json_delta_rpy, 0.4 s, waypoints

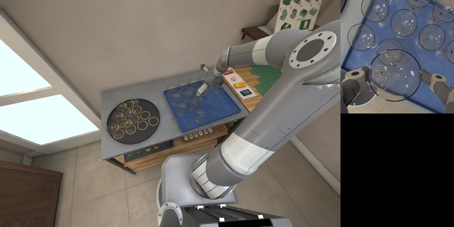R 581 -106 259, 20 17 -96, 66 -75 1, 82, tips 0 -58 176, 30 112 168, 0 48 178, -30 101 173. Camera 10 153 859, 55 -3 -84, -5 -100 0

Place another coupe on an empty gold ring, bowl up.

{"arm": {"position": {"x": -41.6, "y": 143.2, "z": 2.0}, "rotation": {"roll": 0.4, "pitch": 0.4, "yaw": 11.0}, "grip": 0.44, "thumb": {"thumb_x": 0.0, "thumb_y": 5.1, "thumb_z": 0.0}, "index": {"index_x": 0.0, "index_y": 0.6, "index_z": -0.2}, "middle": {"middle_x": 0.0, "middle_y": -7.1, "middle_z": -0.9}, "ring": {"ring_x": 0.0, "ring_y": 0.5, "ring_z": 0.0}}}
